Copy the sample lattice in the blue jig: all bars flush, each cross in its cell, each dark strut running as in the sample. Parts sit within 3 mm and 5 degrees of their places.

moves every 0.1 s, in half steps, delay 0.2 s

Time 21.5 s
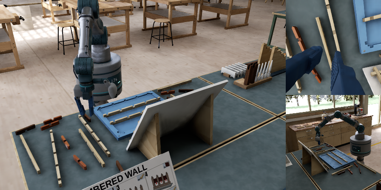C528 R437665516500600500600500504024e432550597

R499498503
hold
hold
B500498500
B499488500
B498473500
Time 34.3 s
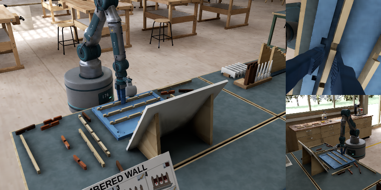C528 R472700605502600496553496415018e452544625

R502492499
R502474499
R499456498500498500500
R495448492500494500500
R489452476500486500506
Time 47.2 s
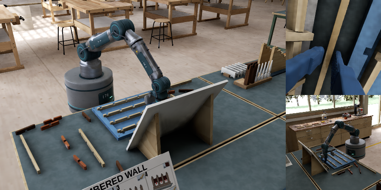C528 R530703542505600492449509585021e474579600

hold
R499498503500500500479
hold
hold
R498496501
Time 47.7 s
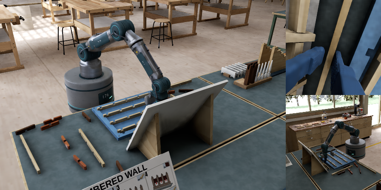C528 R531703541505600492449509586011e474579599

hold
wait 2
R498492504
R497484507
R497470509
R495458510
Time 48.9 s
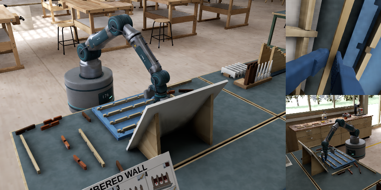C528 R529691544505600493447509584011e471570604

R500484577499448506500
R501492590500440507500
R501496593500436507500
R500498595503436508500
R500498595503436508500
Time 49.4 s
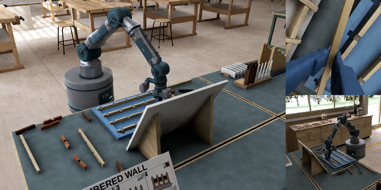C528 R530687560504600494418507557011e470562614

R499496594502436506500
R499496594503436505500
R499496594503436505500
R501498593503436505500
R498498589503438505500
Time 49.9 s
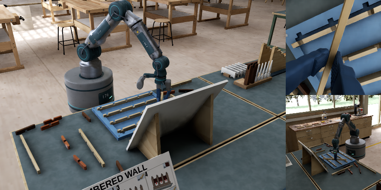C528 R530687584501600496400501501011e471555625

R498500585505442504500
R498504570504452502500
R500508555503464501500
R499518532503480501500
R498524511
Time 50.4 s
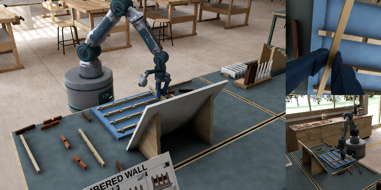C528 R530688606498600498412498452011e473553634

R497516499
hold
hold
R498498501
hold
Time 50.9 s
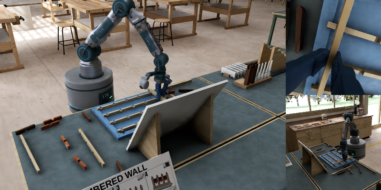C528 R530692608498600499415498447011e475554634

R498502501498498501500
R497506499497498502500
R498508501
R498508501
R497508499
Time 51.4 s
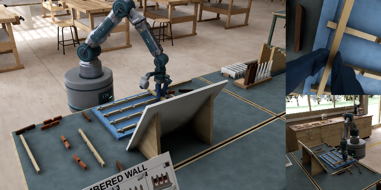C528 R530693608497600498416496447011e476555634

R497510499
R497510499
R498510501
R498508501
R498508501
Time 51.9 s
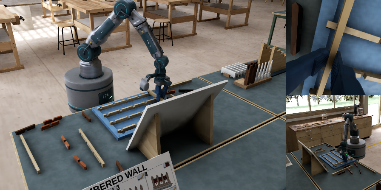C528 R530697608497600498416496447011e477557633

R497508499
R497510499
R498512501
R500510500
R500506500
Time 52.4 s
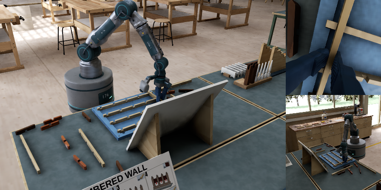C528 R530700608497600498415496447011e479559633

R498504501
hold
hold
R498498501500500500500
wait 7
R498498501500500500515
R498498501500500500507
hold
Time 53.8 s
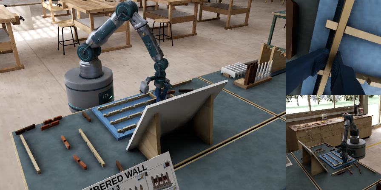C528 R530700608497600498415497447011e479559632

hold
hold
R497500499
R496498498
R496482498
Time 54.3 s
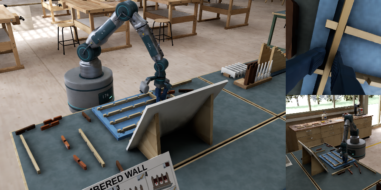C528 R530700608497600498415497447018e479559632

R497460499
R500444507499504498500
R505444518499510498506
R517456541500526500500
R533472565500544500500
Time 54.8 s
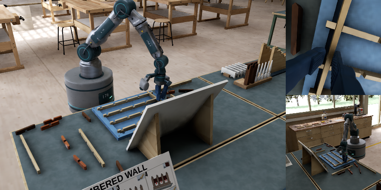C528 R530691610498600498414497450018e474554635

R543486584500556500500
R546494592501560497500
R543498596501562497500
R545498595501564497500
R545498595503564498500
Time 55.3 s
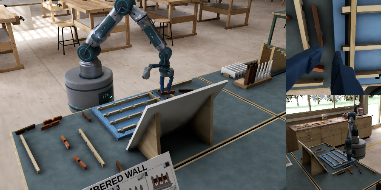C528 R539688628498600498401498490024e478553647

R545498595503562498500
R544498593503562498500
R547496594502562499500
R546498592502562499500
R543500591502560496500
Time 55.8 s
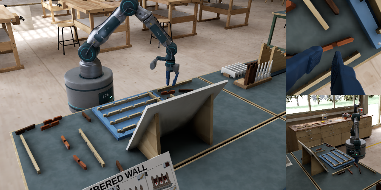C528 R552688653498600499411499546024e484557659

R537504579502554496500
R531506566503546498500
R521512544502530499500
R511518524502516499500
R502514511502506499500
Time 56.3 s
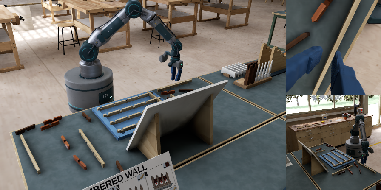C528 R562689674499600501443499582024e490563668

hold
hold
hold
hold
hold
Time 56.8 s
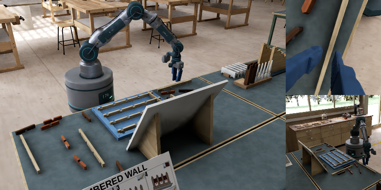C528 R563692676499600501446499584024e491565669

hold
R498496497
hold
R496496498
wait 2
R499518503
R501540504502502499500
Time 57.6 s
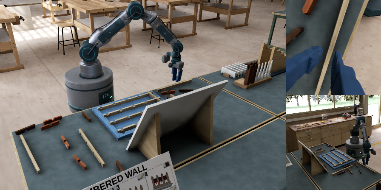C528 R563692675500600501446499584024e491565669

R501552504
R498546501
R498528497
R499512496
hold
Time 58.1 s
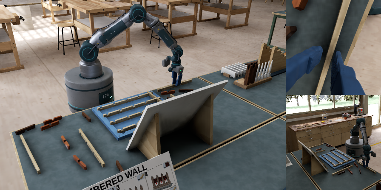C528 R563702676500600502447498585024e495571669

hold
R497498499500500500476
hold
hold
hold
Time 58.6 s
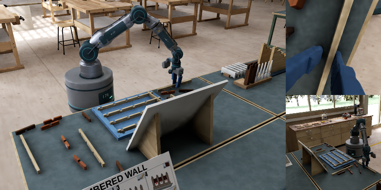C528 R564703676500600502447498585016e496571669

hold
hold
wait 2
R497472499
R496446498
R492430491500504500500
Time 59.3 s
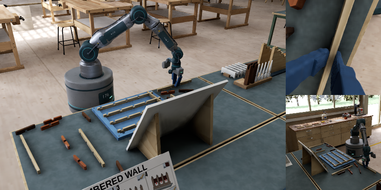C528 R563703675500600502447498585011e495570669

R484432479500512500500
R470448450500528500500
R451466422500542500500
R439482403501552502500
R439490399498556501500
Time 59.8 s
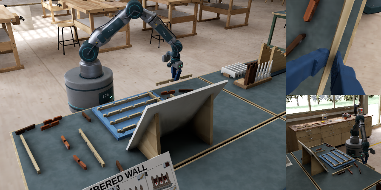C528 R558688666501600502463498593011e486559663

R438496397498556501500
R436498398498556501500
R435498397498556501500
R436498398498556501500
R436496398498556501500
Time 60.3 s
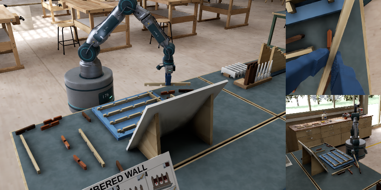C528 R542687639501600502514498599011e478552650

R436496398498556501500
R437496396497556499500
R438498397498556501500
R439498399498554501500
R441500405498552501500
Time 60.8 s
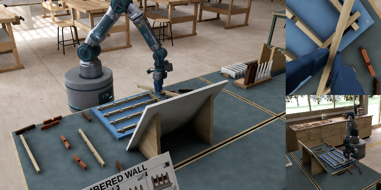C528 R528687615502600502557498582011e469549636

R450502420497544499500
R461506437497534499500
R479518464498518501500
R492526488
R500518500
